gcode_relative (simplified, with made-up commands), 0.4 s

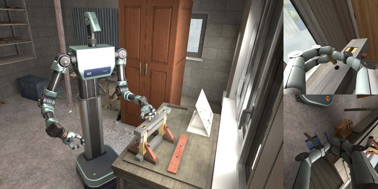R 418 -288 89, -2 62 -79, -15 78 61, 3, tips 0 -11 146, 12 10 147, -12 9 147. L 670 104 300, 90 -44 1, -39 -79 -47, 2, tips 0 12 129, 12 -5 129, -12 -9 130. Base. Camera 1463 -579 915, -73 56 -40, 60 80 3

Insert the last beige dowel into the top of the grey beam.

T2 G91 G1 X0.7 Y1.5 Z-8.1 A0.0 B0.0 C0.0 S0.0
